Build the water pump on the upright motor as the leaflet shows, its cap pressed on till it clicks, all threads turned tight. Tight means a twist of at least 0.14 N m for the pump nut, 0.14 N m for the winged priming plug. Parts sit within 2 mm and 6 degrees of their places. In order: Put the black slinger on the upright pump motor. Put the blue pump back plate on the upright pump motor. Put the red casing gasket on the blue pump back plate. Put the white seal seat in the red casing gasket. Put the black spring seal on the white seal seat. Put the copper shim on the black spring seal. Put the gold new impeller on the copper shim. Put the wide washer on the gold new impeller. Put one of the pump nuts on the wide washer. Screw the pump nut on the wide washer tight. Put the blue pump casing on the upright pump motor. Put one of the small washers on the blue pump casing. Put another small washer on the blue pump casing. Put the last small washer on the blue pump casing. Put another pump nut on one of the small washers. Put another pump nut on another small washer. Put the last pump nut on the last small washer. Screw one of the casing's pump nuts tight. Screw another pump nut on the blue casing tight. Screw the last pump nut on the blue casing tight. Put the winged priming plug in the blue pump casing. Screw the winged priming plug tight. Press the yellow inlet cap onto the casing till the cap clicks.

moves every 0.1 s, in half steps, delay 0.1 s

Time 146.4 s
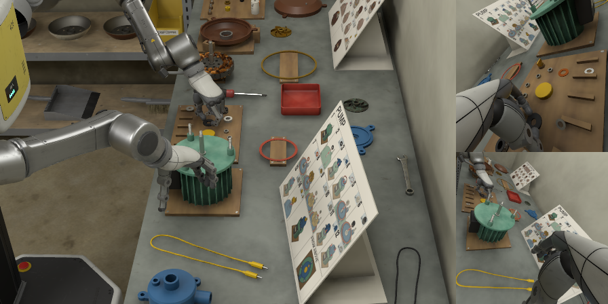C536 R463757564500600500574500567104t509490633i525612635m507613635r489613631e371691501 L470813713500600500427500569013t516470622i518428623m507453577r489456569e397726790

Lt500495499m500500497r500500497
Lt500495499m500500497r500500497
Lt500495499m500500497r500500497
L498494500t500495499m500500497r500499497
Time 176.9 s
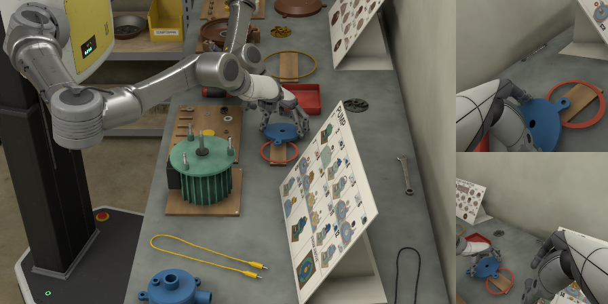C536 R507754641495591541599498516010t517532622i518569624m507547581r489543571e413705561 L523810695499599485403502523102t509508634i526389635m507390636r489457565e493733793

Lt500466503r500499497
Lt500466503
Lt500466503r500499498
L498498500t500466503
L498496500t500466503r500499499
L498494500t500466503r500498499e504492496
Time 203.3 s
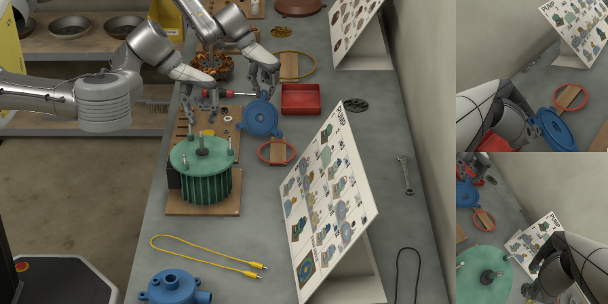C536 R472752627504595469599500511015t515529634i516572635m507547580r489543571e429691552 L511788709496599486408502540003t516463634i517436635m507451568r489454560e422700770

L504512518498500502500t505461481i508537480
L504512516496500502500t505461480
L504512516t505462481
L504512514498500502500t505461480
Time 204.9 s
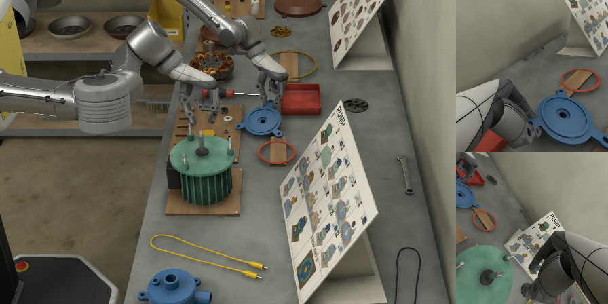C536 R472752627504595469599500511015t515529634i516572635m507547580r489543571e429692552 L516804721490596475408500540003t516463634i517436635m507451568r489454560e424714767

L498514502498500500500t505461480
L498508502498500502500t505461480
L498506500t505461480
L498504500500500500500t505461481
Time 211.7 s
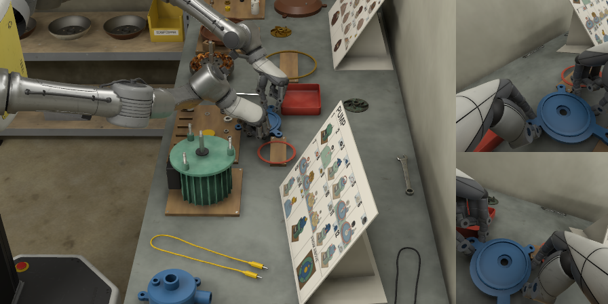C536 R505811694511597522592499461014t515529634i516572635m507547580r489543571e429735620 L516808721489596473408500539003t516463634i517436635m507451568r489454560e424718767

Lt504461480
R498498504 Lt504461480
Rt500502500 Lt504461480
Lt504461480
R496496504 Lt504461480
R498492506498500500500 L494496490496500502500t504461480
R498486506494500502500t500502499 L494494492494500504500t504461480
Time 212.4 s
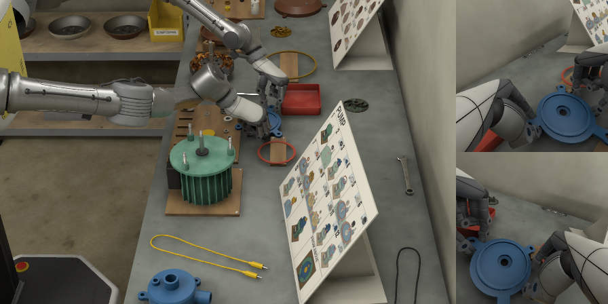C536 R505811694510597521592499462015t515528635i516572635m507547580r489543571e429735621 L516807721489595472408500539003t516463634i517436635m507451568r489454560e423718767

R498480506494500504500t501503499 L494492492492502504500t504461480
R498474504494500504500 L494490492492502504500t504461481
R498474502492500502500t501505499 L494488490492500504500t504462481
R496474504492500502500t501506499i501498500 L494488492492500504500t504462481
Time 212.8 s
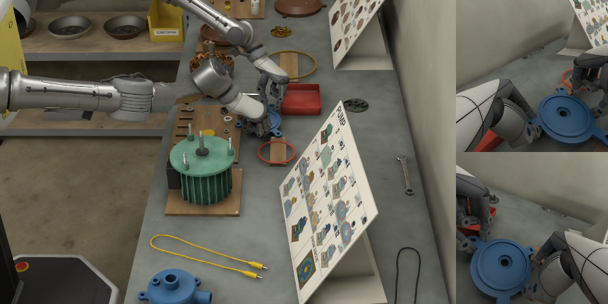C536 R505809694507598517592500462017t515527634i516572635m507547580r489543571e429733624 L516806722486594468408500540003t516463634i517436635m507451568r489454560e423721767

R496474504494500504500 L494490492492500504500t504462480
R498476504494500504500t501507499 L494492492492500504500t504462481
R500482504 Lt504462481
L494494490t503462481i508538479
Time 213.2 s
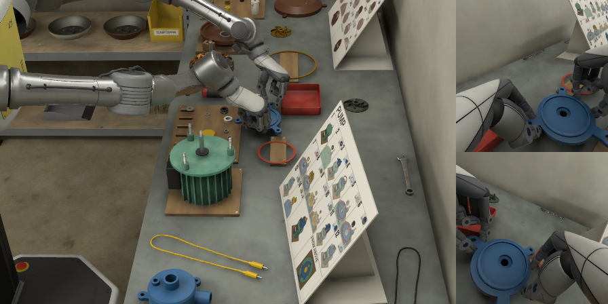C536 R505806694504599511592500462016t515528635i516573636m507547580r489543571e428731627 L516805722484591463408500539003t516462634i517436635m507451568r489454560e422722767

Rt501507499i501497500 Lt503462481
Lt503462481
Rt502508499i501496499 Lt503462481
Lt503462481e500526492
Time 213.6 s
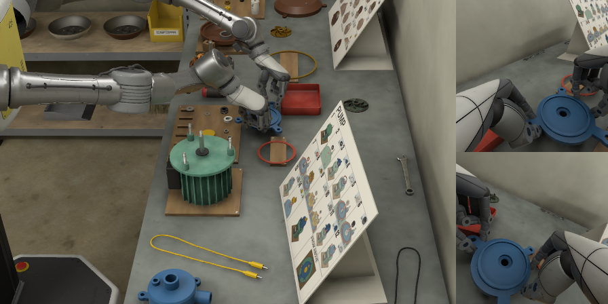C536 R505805694504599511592500462016t515528635i516573636m507547580r489543571e428731627 L516805722484591463408500539003t516462634i517436635m507451568r489454560e422722767

Lt503462481e494542496
Ri500495499 Lt503462481e490554496
Rt501508498 Lt503462481e490558492
R498490502 L494498488t503462481e490558488
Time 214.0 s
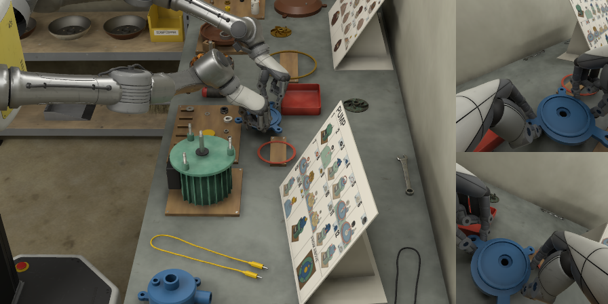C536 R505806694504599511592500462015t515528635i516573636m507547580r489543571e428731627 L516805722484591463408499539003t516462634i517436635m507451568r489454560e420729768

Ri501495499 Lt503462481e488570484
R498486502500500498500t502509498 L490496490t503462481e488558486
R500478506500498498500t502509497 L490484488498498498500t503462481e492524498
R500470506500496498500 L490478488496496498500t503462481
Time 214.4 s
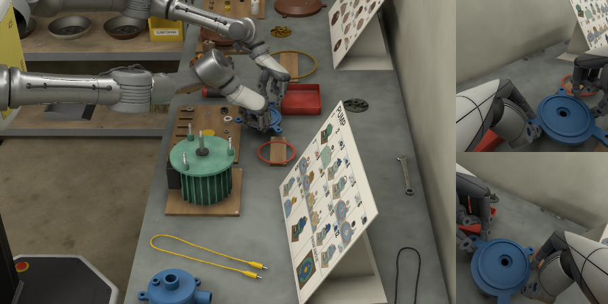C536 R505805694505599510593499462015t515528635i516572636m507547580r489543571e428730627 L516804722484591463408500539003t516462634i517436635m507451568r489454560e416738768

R500464506498494496500i501495498 L488474488496494498500t503462481
R500462504498494496500 L488470486496494498500t503462481
R500462502498494498500t502510498 L488470486496496498500t503462481
R500464502500494498500t501507499e504480500 L490470484494496498500t503462481
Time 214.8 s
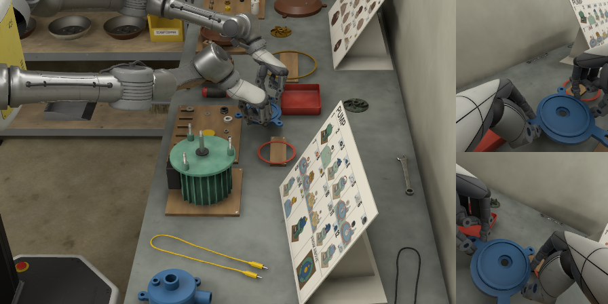C536 R506799694506599508594497466015t515528634i516572635m507547580r489543571e430726624 L515799722487591461406502534003t516462634i517436635m507451568r489454560e413736772

R500464502500494496500t501510498i501492499m500500498r500500498e506478502 L490472484494496498500t503462481
R500464498498494496500t501515497i502487497m500500496r500500497 L490472482496496498500t503462481
R500464498498494498500t502518496i503485496r500500497 L490474480496494498500t503462481
R500470496500494498500t501515497i502488497m500500497r500500497 L490476480496494498500t503462481
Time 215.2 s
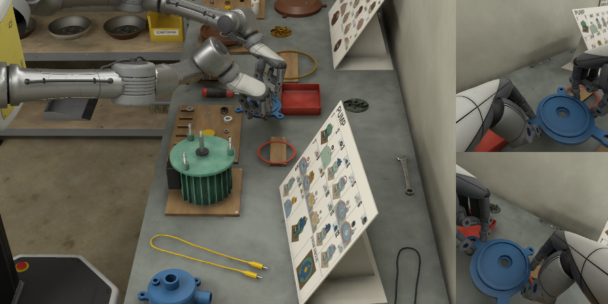C536 R506793693508600506596494471014t515528634i516570635m507547577r489544569e433721621 L514793721491590458405504530003t516463634i517436635m507451568r489454560e411735775

R502474498502490498500t501512497i501491498m500500497r500500497 L490480482498492498500t503462481
R502478498502488500500t501509498i501494499m500500497r500500497 L488484482500490500500t503462481
R504480498502486500500t501507499i501496499m500500497r500500497 L488484480498488500500t503462481
R502482498502486500500t501506499i501497499m500500497r500501498 L488484480498488500500t503462481e496498504
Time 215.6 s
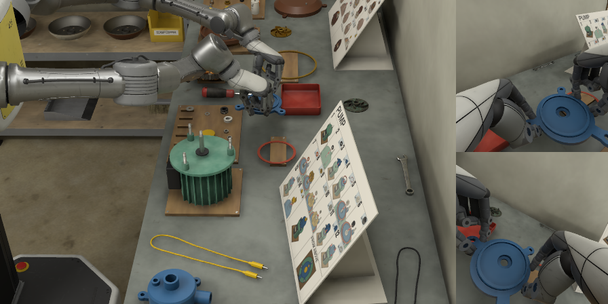C536 R507790691507599507597494477014t515529634i516570635m507547574r489544565e434719616 L514790720494590457403505524003t516463634i517436635m507451568r489454560e409733778

R502480498502486500500t501505499i501498499m500500499 L488486480498488500500t503462481e496498504
R502480498502488500500t501504499m500500501r500501501 L488486480498488500500t503462481e496502502
R504480496502488498500i500498500m500500503r500500502 L488486480500488500500t503462481e496506500
R504482496502486498500m500500503r500500503 L488486480500488498500t503462481e498508500
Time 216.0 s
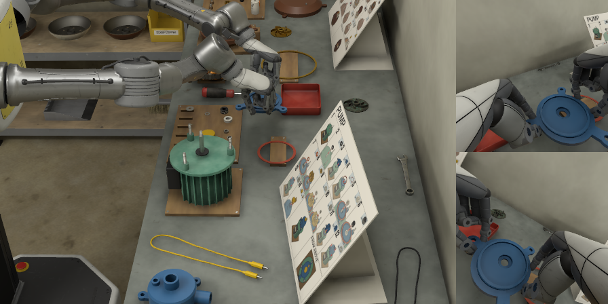C536 R508788689507600507599494486016t515528635i516571635m507547573r489545565e436717612 L512788718498590456401505514003t516463634i517436635m507451568r489454560e407733780

R502482496502486500500t501505499i501497500m500500503 L488486478498488498500t503462481
R502480494502486500500 L488484476498488500500t503462481
R502478494502486500500t501504499i501498499r500500501 L490482476498488500500t503462481
R502478494502486500500 L490482474498488500500t503462481
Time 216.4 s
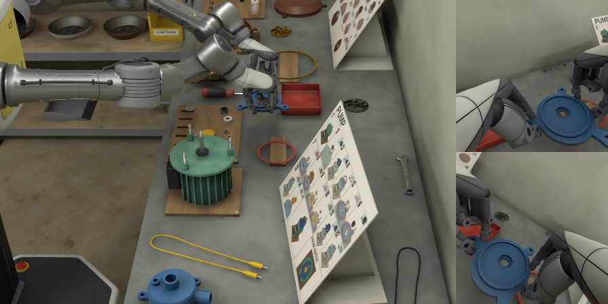C536 R510785687506599508600494496016t515528635i516572636m507547576r489545567e437715607 L511786717502590456400505505003t516463634i517436635m507451568r489454560e405734781

R502478494502488500500m499500501r500499501 L490484476498488500500t503462481
R502478494502488500500t501505499i501497500r500499501 L490482476500488498500t503462481
R502480496502486500500t501509498i501493499m500500499r500500499 L490482474500488498500t503462481
R502480496502486500500t501510498i501492498m500500497r500500497e502486494 L490482476498488500500t503462481
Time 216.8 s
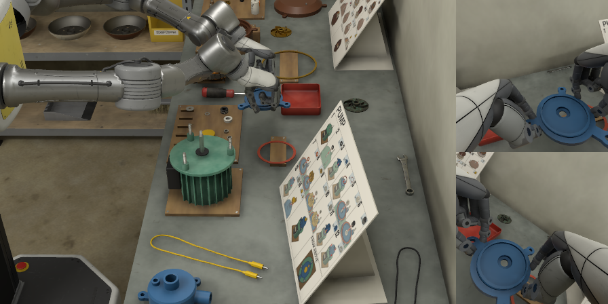C536 R511782685505600508600494505016t515528634i516572635m507547577r489544568e438713602 L510783714507590457400505496003t516463634i517436635m507451568r489454560e404737781

R502478496502486500500t501509498i501493498m500500497 L490482474498490500500t503462481
R500478496502486500500t501507499i501496499m500500497r500501497 L490482476498488500500t502462481
R500478496502486500500t501506499i501497499 L490482474498488498500t502462481
R500480496502486500500m500501500r500501500 L492482474500488498500t502462481
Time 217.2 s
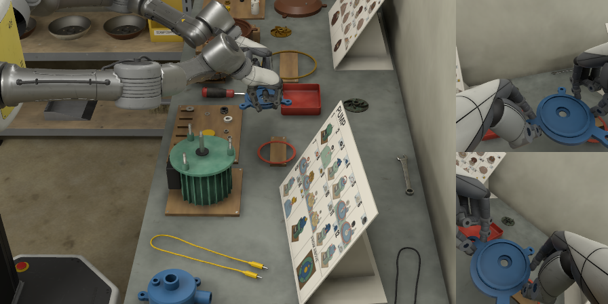C536 R513780682504600509599494514015t515528634i516571635m507547573r489545565e438710599 L508780711510590457401505486003t516463634i517436635m507451568r489454560e403739780

R500480498502488500500t501505499i501497500m500500501 L492482476500490498500t502462481
R498484500502490500500m500500502r500499502 L494484480498492500500t502462481
R496488504t501506499i501496499 Lt502462481
Rt501505499i501496499 Lt502462481
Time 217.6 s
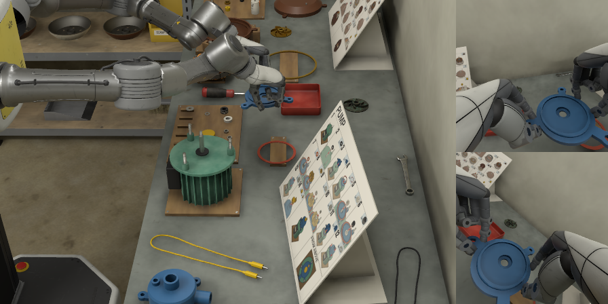C536 R514778681504600509597494521015t515528634i516572636m507547574r489544566e438709596 L508778709513590458402505479003t516463634i517436635m507451568r489454560e404740779

Ri501497499 Lt502462481
Rt500504499m500500501r500500501 Lt502462481
R490488504i500498500m500500502 L494490486500500498500t502462481
R488480498504498500500r500500502 L490484480t502462481
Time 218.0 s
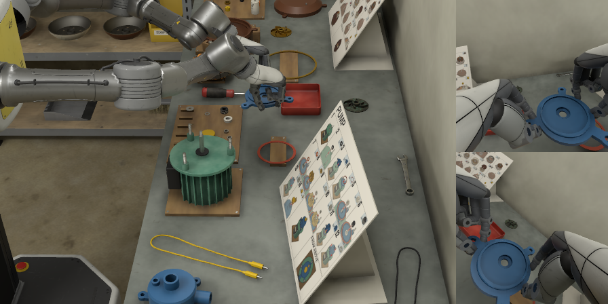C536 R514777680504600509597494522016t515528634i516572635m507547575r489544567e438709596 L507778709514590458402505479003t516463634i517436635m507451568r489454560e404740779

R486474494506496500500t501506499i501496499r500500501 L488476474t502462481
R484470490506496502500t501505499 L486470472498498500500t502463481
R484468490506496502500i501497499 L484468472498496500500t502463481
R484466490506496502500 L484468472t502462481
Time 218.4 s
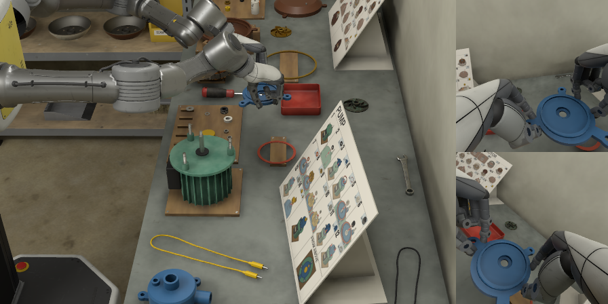C536 R512772677503599512597494524016t515528634i516572635m507547576r489544568e439706590 L505773706515590458403505476003t516463634i517436635m507451568r489454560e404740779

R482466490506494502500t501507499i501496500r500500499 L484470470498498498500t502462481
R482466488506494502500t501508498i501494499m500500498r500500498e500480478 L484470470t502462481e514494492
R484466488506496502500t501508499m500500497r500501497e498480480 L484470470498498500500t502463481e514492492
R484466490506496502500t501506499i501496499e498482482 L484468470500498500500t502463481e516494490
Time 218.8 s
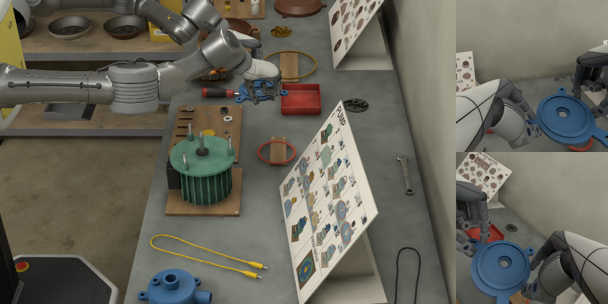C536 R510767674502599515596494526015t515528634i516571635m507547574r489544566e438702583 L502768702516589458403505475003t516463634i517436635m507451568r489454560e405738779

R482466490506496502500t501505499i501497499m500500499 L484468472500498500500t502463481e514496490
R482468490506496502500t501504499m500500501r500500501 L484470470498498498500t502462481e514498488
R482468488506496500500i500498500m500500502r500499502 L484470470498498498500t502462481e514498488
R482470486506496500500m500500503r500499503 L481472468t502463481e516498486
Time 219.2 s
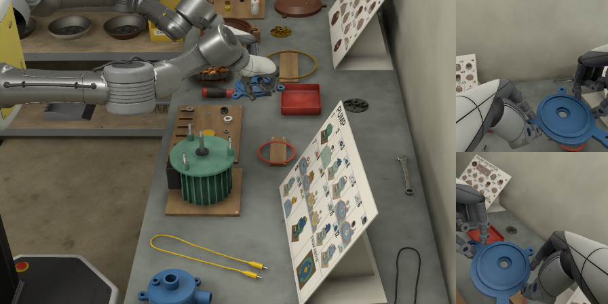C536 R508762670501598518596494528016t515528635i516572635m507547574r489545566e437699577 L499763698517589458404505472003t516463634i517436635m507451568r489454560e407737778

R480472486506496502500i501497499 L481474466498498500500t502463481e518500484
R480474484506496502500i501497499 L481476466t502463481e518500484
R478478482506494502500 L479480464500498500500t502463481e518502484
R476480482t501505499i501497500 L477482462t502463481e518504482
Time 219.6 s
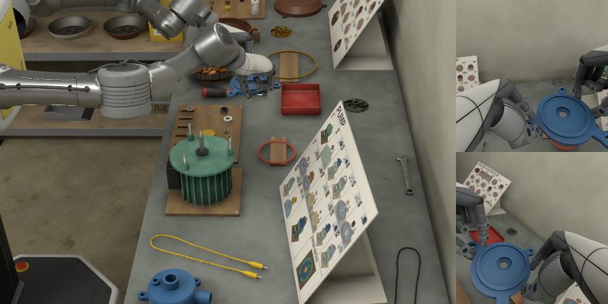C536 R504757665500598522595494530016t515528635i516572635m507547576r489544568e436696569 L495759693518589459405505470003t516463634i517436635m507451568r489454560e409737776

R476484480506496502500t501508498i501494499m499500499r500500499 L477484462498498498500t502462481e518508478
R476486480506494502500m500500498r500501498 L477488462498496498500t502463481e516510480
R476490480506494502500t501507499i501495499m500500497r500501497 L477492460t502463481
R478492480504494502500t501505499i501496499 L477494460500498500500t502463481
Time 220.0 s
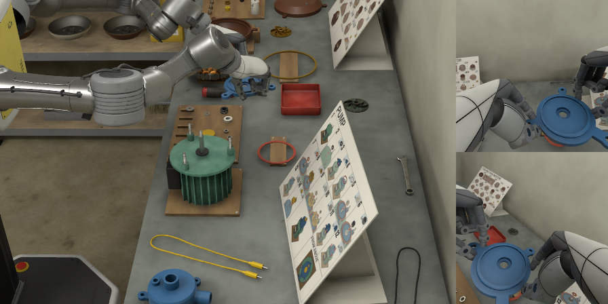C536 R501756660498597524594494533015t515528634i516572635m507547574r489545566e433696562 L491757688519589459405506468003t516463634i517436635m507451568r489454560e411738774

R476494480502494502500m500500499 L477496462500496500500t502463481
R476496482t501505499i501497499m500500501r500500501 L475496462t502463482
R476496480502496500500r500499502 L475496460498498500500t502463482
R474496480502496500500i501496499 L477498462t502463481i508538478
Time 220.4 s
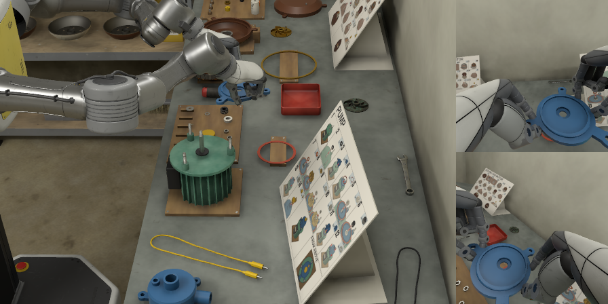C536 R498756655497597524593494535015t515528634i516572635m507547574r489545566e431695556 L487757682520589459406505465003t516463634i517436635m507451568r489454560e413741770

R476496480502496500500t501508499i501493499r499500500 L477498460500498500500t502463481
R476496482502496502500t501510498i501492498m500501498r500501498 L477496462500498498500t502463482
R476494480502494502500t501510498m500500497r500501497 L477496462498498498500t502462482
R474494482t501508498i501494499r500501497 L477498462498498500500t502462482
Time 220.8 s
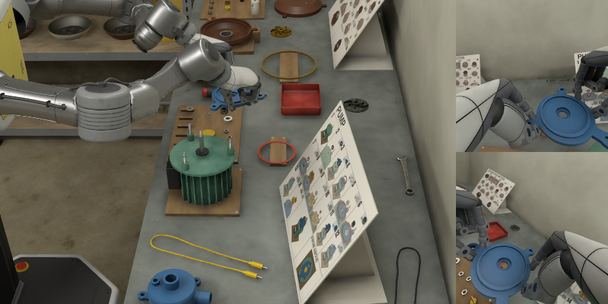C536 R493757648496597524592494538015t515528634i516571635m507547572r489545564e428695549 L482758675521589459407505463003t516463634i517436635m507451568r489454560e416743765

R474496482500496500500t501507498i501496499m500500499 L477498460500498500500t502462482i508538479e520508470
R476498480500496500500t501506499r500499500 L477498462500498500500t502462481e520506470
R476498480502496500500i501496499m499500501r500499501 L477498462t502462481e517510468
R476498480502496500500t501507499i501495499r500499502 L477496462498498498500t502462481e515512468
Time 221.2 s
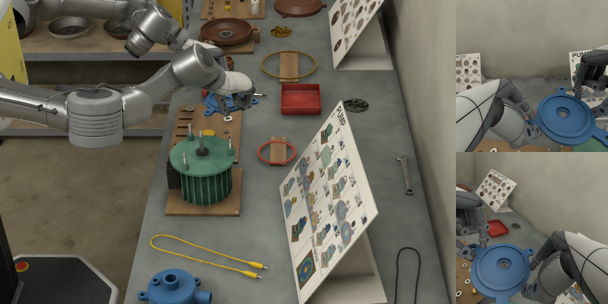C536 R490757643496597524592494539016t515528634i516571635m507547572r489545564e425695543 L479758670522589460408505462003t516463634i517436635m507451568r489454560e419745760

R474496482502496500500t501508498i501494499r500500501 L477496462t502462481e515510466
R474494482502496500500t501508498r500501500 L477498464500498500500t502462481e517508464
R476496482502496502500i501495499 L479498464500498500500t502462481e517510464
R476496482500496502500t501507499 L479498462500498500500t502462481e517510462
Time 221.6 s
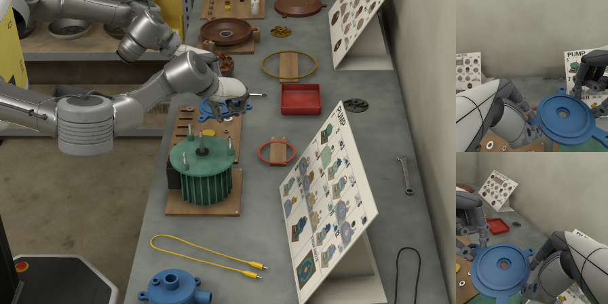C536 R486758637495597524591494541015t515528634i516572635m507547572r489545564e421695538 L474759664523589461409505459003t516463634i517436635m507451568r489454560e421747755

R476498482500496500500t501507499 L477498462498498500500t502462481e515510464
R476496482502496500500t501507499 L477496464498498498500t502462481e513508464
R474496482502494500500t501507499 L477498464500498498500t502462481e513508464
R474496482t501506499i501496499m500500501r500499501 L477498464500498500500t502462481e513508462
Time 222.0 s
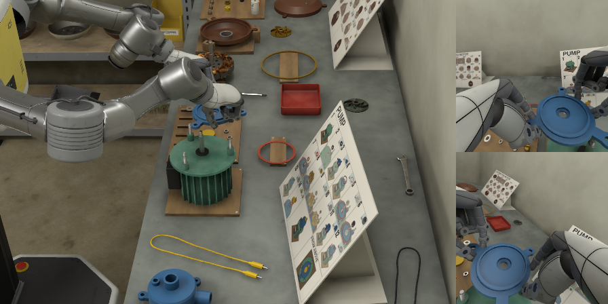C536 R483758632495597524590494543015t515528635i516571635m507547572r489545564e417694533 L470759658524589461410506458003t516463634i517436635m507451568r489454560e424749748

R476498484502496500500 L477498464498498500500t502462481e513508460
R476496484502496502500t501505499i501497500m500500502r500499502 L479498464498496500500t502462481e513508462
R476496484m500500502 L479498464t502462481
R476494484500496500500m500500502 L479496464500498500500t502462481
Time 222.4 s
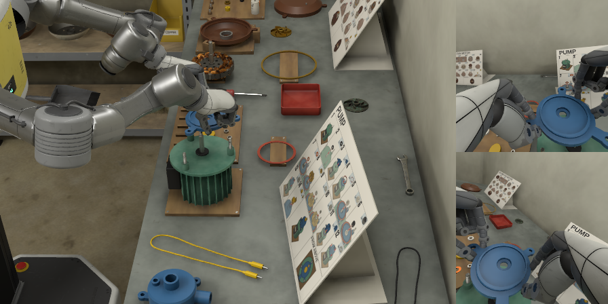C536 R479758626494597524589494545016t515528635i516572636m507547574r489544566e413693528 L466759652524589462411505455003t516463634i517436635m507451568r489454560e426751741

R476496484500496500500t501504499r500500501 L479498466500498498500t501462481
R478496488502496500500i501497499m500500502r500500501 L482498470t501462481
R482498494i501498499r500500502 L488496478t501462481
Rt500504499m500501502 L494496486498500500500t501462481
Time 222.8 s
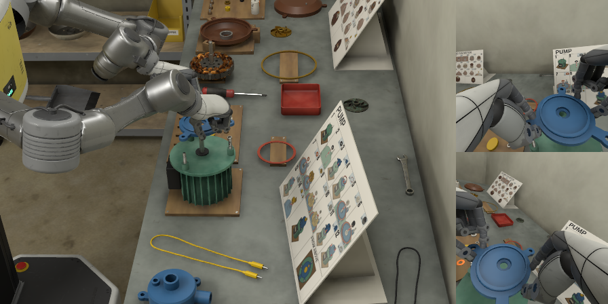C536 R476758621494597524588494547016t515527634i516572635m507546576r489544568e409692524 L462760647525589462411506454003t516463634i517436635m507451568r489454560e427753735

R490496510t501505499i501497499 Lt501462481
Rt501510498i501492499m500501500r500500499 Lt501462481
Rt501514497i502488498m500500497r500500497 Lt501462481
R492500512502498502500t501516496i502486497e510494512 L498500496500500500500t501462481
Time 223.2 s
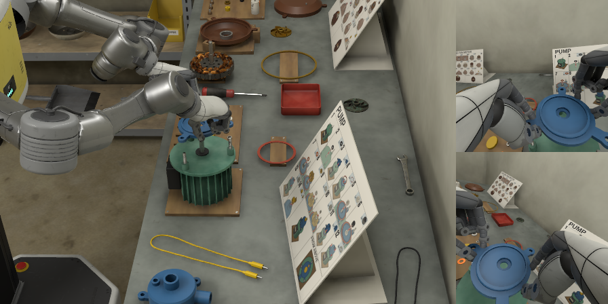C536 R476759621494597524588494547014t515529634i516571635m507547574r489544566e409692524 L462760647525589462411505454003t516463634i517436635m507451568r489454560e427753734

R494512514t501513497i502489497m500500497r500501497 L500510496500500502500t501462481
R494520514502498504500t501509498i501493498m500500497r500501497 L502520498500500502500t501462481
R494522514t501507499i501495499m500500497r500501497 L500522496t501462481
R492520512t501506499i501496499m500501498 L500522496t501462481
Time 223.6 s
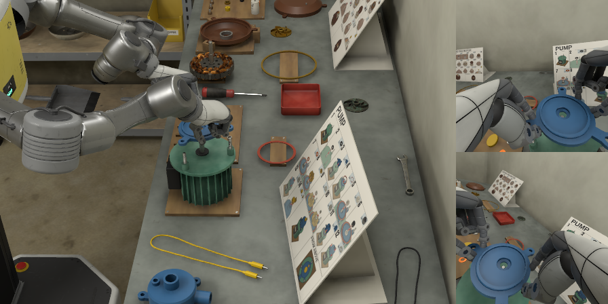C536 R476764622492597524588496547015t515528634i516571635m507547571r489545563e410693525 L462764648524590463411504454003t516463634i517436635m507451568r489454560e426754735

R492520512t501505499i501497499m500500501r500500501 L498522494t501462481e496508504
R492516512t501505499i501498499m500500503r500499503 L498518494t501462481e498504502
R492508512t500504499m500500504r500499504 Lt501462481
Rm500500503 Lt501462481
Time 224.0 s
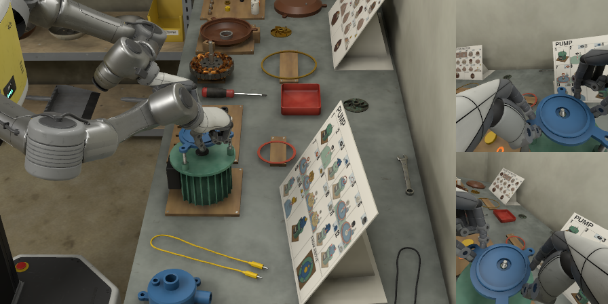C536 R476767622492597524588496547016t515528634i516572635m507547573r489544565e410697525 L462768648524590463411504454003t516463634i517436635m507451568r489454560e425756736

Rt501508498i501494499 L500496496t501462481
Rt501512497i501491498m500500499r500500499 Lt501462481
R492498510t501514497i502489498m500500497r500501497 L500498494t501462481
R494504510t501513498m500500497 L502504494500500500500t501462481
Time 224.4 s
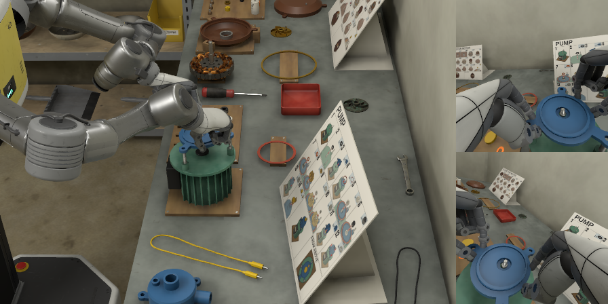C536 R476767622492597524588496547014t515529634i516571635m507547573r489545565e410697525 L462768648524590463411504454003t516463634i517436635m507451568r489454560e425756736

R494510510504498500500t501512498m500500497r500501497 L502510494t501462481
R494514512t501509498i501492498m500500497r500501497 L500514494t501462481
R492518512t501507498i501494499m500501498r500501498 L500518494500500498500t501462481
R492522512502500500500t501505499i501496499m500501500r500500501 L500524496t501462481
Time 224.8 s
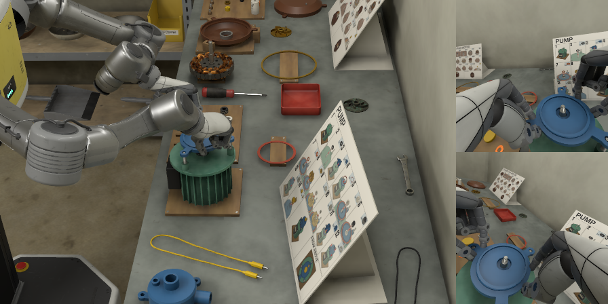C536 R476771622492596525588495547015t515529635i516571635m507547569r489546561e411700525 L462772648524590464412505453003t516463634i517436635m507451568r489454560e423757736

R492524512t501505499i501497499m500500502 L500526496t501462481
R492520512t501504499i501497499m499500504r500499503 L500522496t501462481
R492512512i500498499m499499504r500499503 L500514494t501462481e498502502
Rt500504499m500500504r500499504 Lt501462481
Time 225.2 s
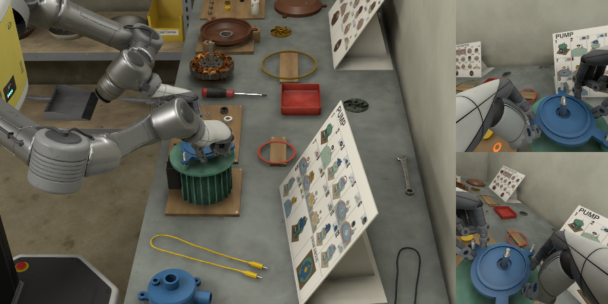C536 R476776622492596526588495547015t515528634i516572635m507547573r489545565e411705525 L462777648524590464412505453003t516463634i517436635m507451568r489454560e422759737

Rt501506499i501495499m500500503 Lt501462481
Rt501510498i502491499m500500501r500500501 Lt501463481i508538478
R494496512t501514497i502487497m500501497r500500497 Lt501463481
Rt501514497m500500497 Lt501462482
Rt501511498i502490498m500500497r500501497 Lt501462482
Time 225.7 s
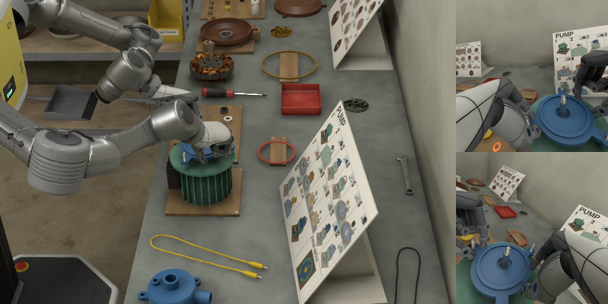C536 R476776622492596526588495547014t515529634i516571635m507548572r489545564e411705525 L462777648524590464412505453003t516463634i517436635m507451568r489454560e422759738

R494496512t501507498i501494499m500500497r500501497 L500502494t499478492i504523491
R494496510t501506499i501496499m500501498r500501499 L500502496t500498499i500502499
R496498506t501505499i501497499m500500501r500500501 L498502496t500501500i500499500
R498498504t500504499i500498499m500500503r500499503 L498502498
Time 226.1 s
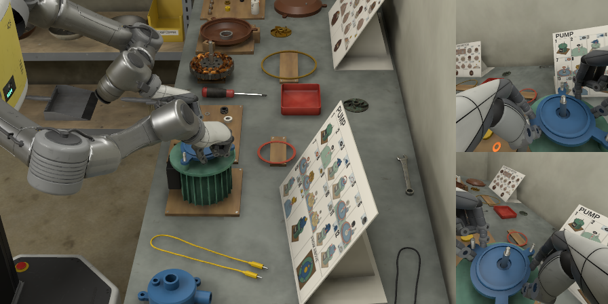C536 R476776622492596526588495547015t515529634i516571635m507548570r489546562e411705525 L462777648524590464412505453005t516464634i517435635m507451568r489454560e422759737

R498496502m500499504r500499503 Lt500501500i500500499
R500496500t500504499m500500504r500499503 L498500502
R500496498t501507499i501494499m500500502r500500501 L496500504t499504500i499497500
R502494494t501510498i502491498m500501498r500500498 L494498508t499509500i500492500m500501505r500502505
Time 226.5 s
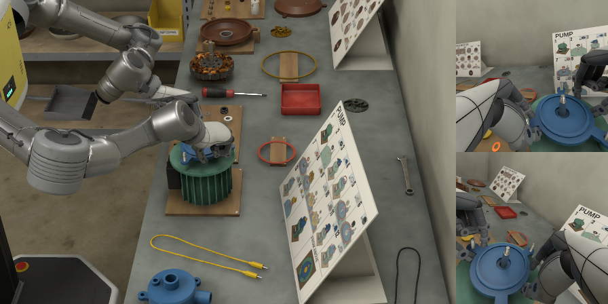C536 R477776621491596526588495548013t515530634i516571635m507547574r489544566e411704525 L462777647524590464412505454007t516466634i517433635m507451568r489454560e422760738

R502490494t500509498m500500497 L492490510i500491500m500501504
R502480496t500502499i500498500m500500497r500501497 L494476510t499504500i500496500m500501508r500501507
R500472496t499497501i499503502m500500498 L496462508m500500507r500501506
R500462496t498491502i498508502m500500506r500499506 L498456506m500500506r500501505e516478498
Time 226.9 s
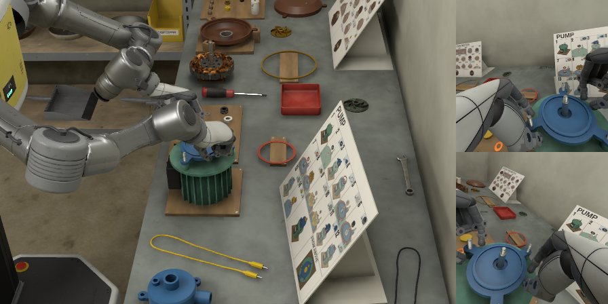C536 R477774620492596526588495547002t517538632i518564634m507547571r489545563e410701524 L462774649524590464412505454018t515473634i516425635m507453575r489456567e422758739

R500458492498500500500r500499506 L504456506504506502500r500501503e520468504
R496458486496500498500r500499506 L514460510512516508500m499500502r500500502e522456512
R490462480492498498500m499500502r500499503 L520468514518524510500e522448518
R490478486494498498500m499500502 L514480510512516506500
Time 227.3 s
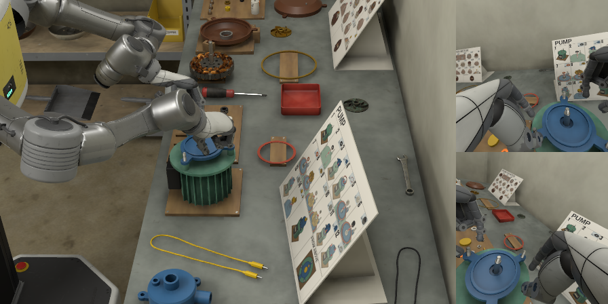C536 R477766617492597525588495548013t515530634i516572635m507547577r489544570e408694523 L463766651518593467408504461017t515473634i516426635m507453579r489457571e426750740

Rm500500502 L504492506504506502500m500500501
Rm500500503r500500501 L498498502
hold
R498498500 L500498502502502500500
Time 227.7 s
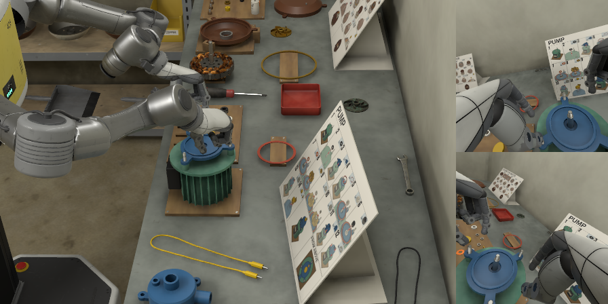C536 R477764616493597523587495548014t515529634i516572635m507547580r489543571e407693522 L465764652515594470406504466017t515473634i516426635m507453580r489456571e427748741

R492492492496500498500 L514488510512514504500
R488484482490498496500 L530478518524530510500
R479472468482496494500 L538470519530538512500
R475464456478496492500 L536470521530538510500
